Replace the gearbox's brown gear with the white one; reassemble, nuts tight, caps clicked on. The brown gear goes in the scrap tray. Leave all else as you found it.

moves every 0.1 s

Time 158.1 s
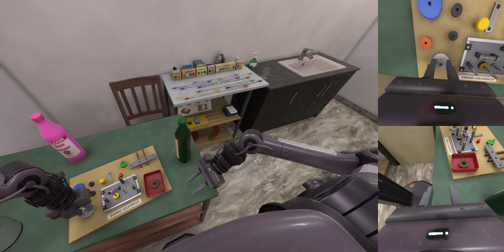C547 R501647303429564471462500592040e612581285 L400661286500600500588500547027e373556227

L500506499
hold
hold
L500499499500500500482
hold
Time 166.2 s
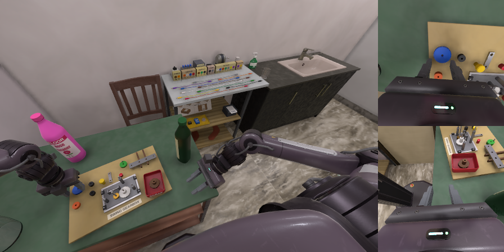C547 R501646303429564471462500592040e612581285 L381660304500600500590500543046e376555239

hold
hold
hold
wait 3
L502504500
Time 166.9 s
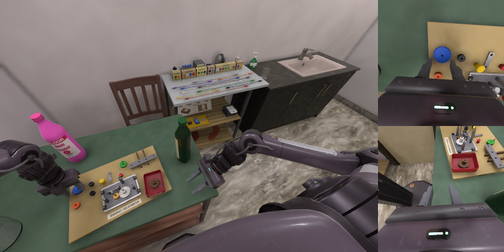C547 R501646303429564471462500592040e612581285 L381660304500600500590500544046e376555239

L502508499
L502508499
L501506499500500500497
L500503499
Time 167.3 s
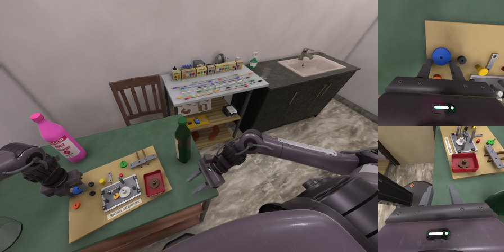C547 R501646303429564471462500592040e612581285 L382664304500600500590500544046e377557240

hold
L500499499501500500497
hold
L501499499500500500497
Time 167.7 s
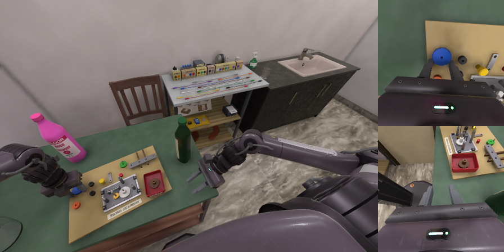C547 R501646303429564471462500592040e612581285 L382664304500600500590500544040e377557240

hold
L500500499500500500497
L500500499
L500500499500500500497
L501498499
L506491498
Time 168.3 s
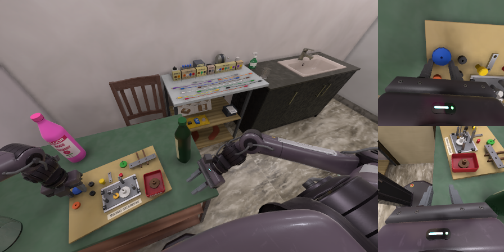C547 R501646303429564471462500592040e612581285 L382664304500600500590500543040e377557240

L514482497
L527469494500501500500
L538460491
L545462491500501500500e499484498
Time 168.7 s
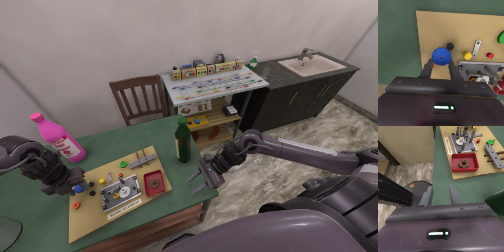C547 R501646303429564471462500592040e612581285 L393652302500600500590500543040e375552236

L549472490
L550485490500501500500
L548495491500502500500
L544499491
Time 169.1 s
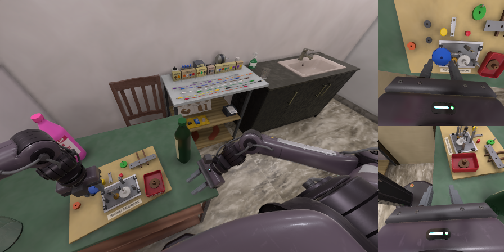C547 R501647303429564471462500592040e612581285 L414644298499600500591500541040e376550240

L538500492e507499517
L527500493
L516500496
L507502498
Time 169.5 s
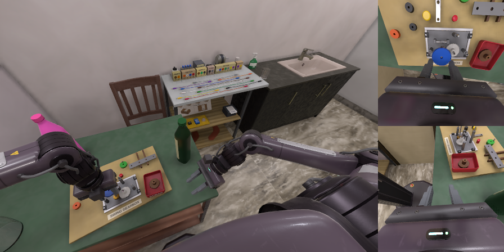C547 R501647303429564471462500592040e612582285 L426645295499600500591500541040e379551245

L502504499500501499500
L500505499
L499504499
hold
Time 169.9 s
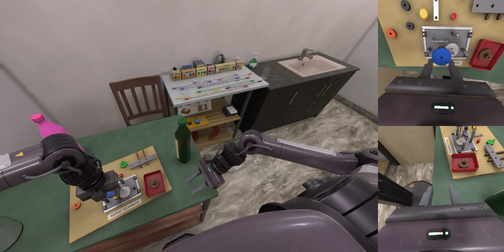C547 R501647303429564471462500592040e612581285 L427647295500600500592500540040e379552246

hold
hold
L500500498
L500502498
L500503498
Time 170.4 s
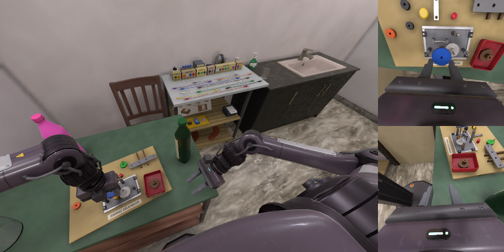C547 R501647303429564471462500592040e612581285 L427648295500600500592500540040e379552246

L500503499
L500503499
L500504499
hold
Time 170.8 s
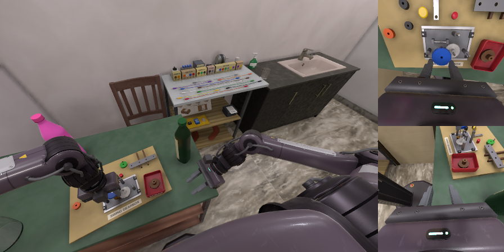C547 R501647303429564471462500592040e612581285 L427649295500600500592500540040e379553246

hold
hold
L500508499e501509502
L500517499
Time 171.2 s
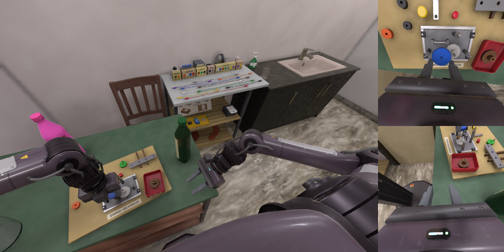C547 R501646303429564471462500592040e612580286 L427650295500600500592500540040e379552246

L500518499
L500515499
L500513499
L500509499
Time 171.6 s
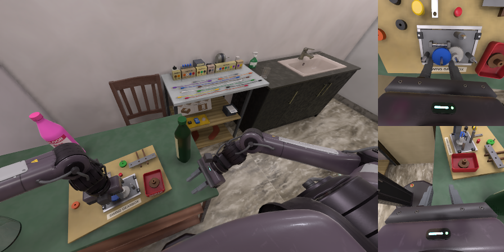C547 R501645303429564471462500592040e612580285 L427657295500600500592500540040e380557247

L500504499
L500501499
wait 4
L499500499
hold
hold
L500501499
hold
L500501499500500500506
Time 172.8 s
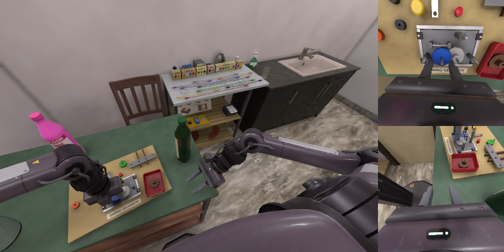C547 R501645303429564471462500592040e612580286 L426658295500600500592500540040e380557247

hold
hold
hold
hold
hold
